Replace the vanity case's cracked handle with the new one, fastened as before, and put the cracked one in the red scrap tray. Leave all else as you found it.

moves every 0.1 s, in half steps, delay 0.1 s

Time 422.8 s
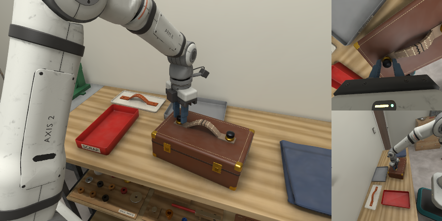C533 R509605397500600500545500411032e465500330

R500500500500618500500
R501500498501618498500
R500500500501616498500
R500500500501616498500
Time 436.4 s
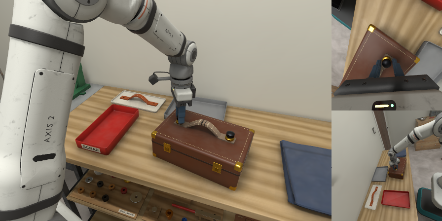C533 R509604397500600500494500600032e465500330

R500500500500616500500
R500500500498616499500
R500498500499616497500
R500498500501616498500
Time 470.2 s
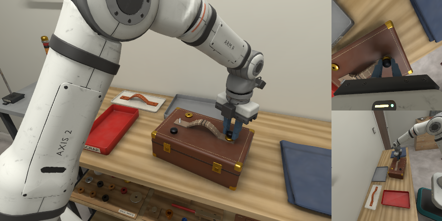C533 R548604376500600501569500428023e482504324

R500500500499382502500
R500500500499382502500
R500500500501382503500
R500500500501384503500
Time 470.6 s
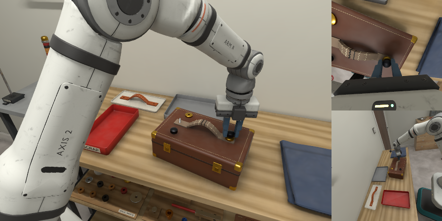C533 R547604376500600500600500503023e482504324

R500500500501384503500
R500500500499382502500
R500500500499382502500
R500500500499382502500
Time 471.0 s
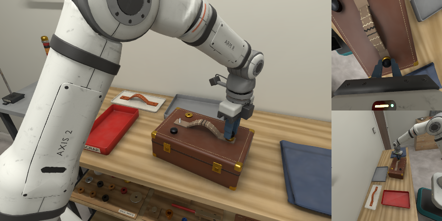C533 R547604376500600500565500576023e482504324

R500500500499382502500
R500500500499382502500
R500500500499382502500
R500500500499408502500
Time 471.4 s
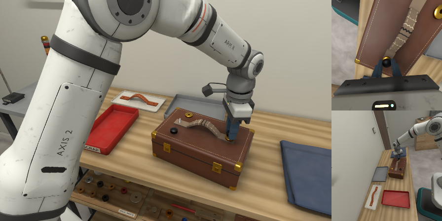C533 R547604376500600500487500599023e482504324

R500500500500452500500
R500500500500486500500
hold
hold
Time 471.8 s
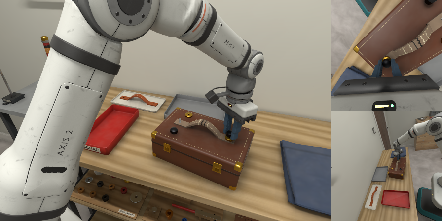C533 R547604375500600500457500590023e482504324

R500500500500500500510
R500500500500500500508
hold
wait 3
R500500500500526500500
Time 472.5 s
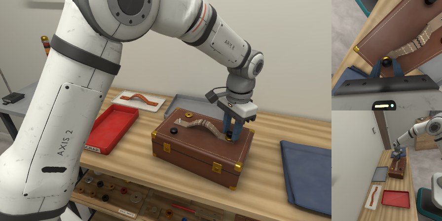C533 R547604376500600500457500590031e482504324

R500500500500570500500
R500500500500604500500
R500500500501616498500
R500500500499616497500
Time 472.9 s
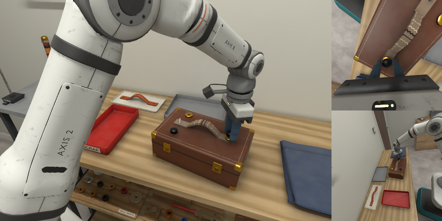C533 R547604376499600500497500600031e483504324

R498498499498616499500
R500498500500618500500
R500500500500618500500
R500500500500618500500
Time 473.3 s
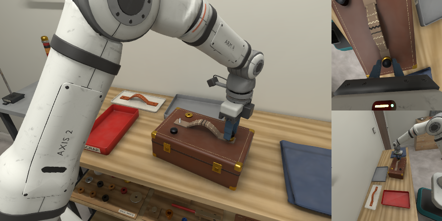C533 R547604376500600500572500570031e483504324

R500500500498618499500
R500500500499618497500
R500500500499616497500
R500500500500616500500
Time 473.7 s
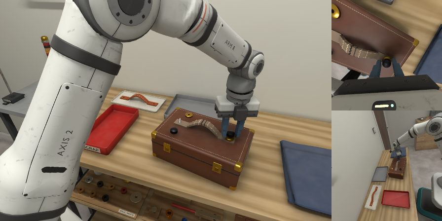C533 R548604376500600500600500493031e482504324

R500498500500618500500
R500500500500618500500
R498498499499618497500
R500500500499618497500
